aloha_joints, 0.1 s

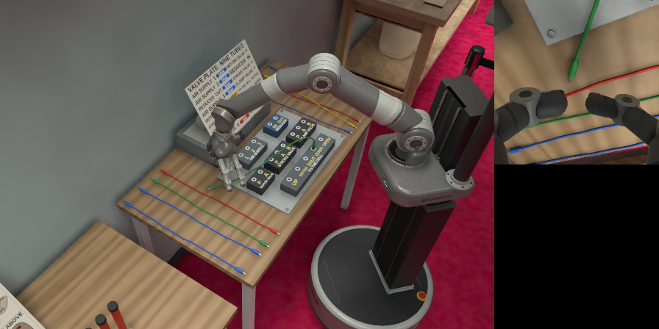R joints 19 52 -5 79 0 51 -156, 702 -230 953, 13 5 -99, -36 93 0, 16, tips 0 -21 158, 30 125 157, 0 19 160, -30 124 157. Torso joints 863. Base. Camera 854 1009 2344, -14 -66 -74, -98 21 0
[0.329, 0.913, -0.086, 1.375, 0.008, 0.889, -2.720, 0.11, 0.000, -0.021, 0.158, 0.030, 0.125, 0.157, 0.000, 0.019, 0.160, -0.030, 0.124, 0.157, 0.863, 0.000, 0.000, 0.000]

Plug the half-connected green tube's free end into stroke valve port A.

[0.397, 0.947, -0.016, 1.397, 0.075, 0.791, -2.759, 0.11, 0.000, -0.022, 0.158, 0.030, 0.125, 0.157, 0.000, 0.019, 0.160, -0.030, 0.124, 0.157, 0.863, 0.000, 0.000, 0.000]
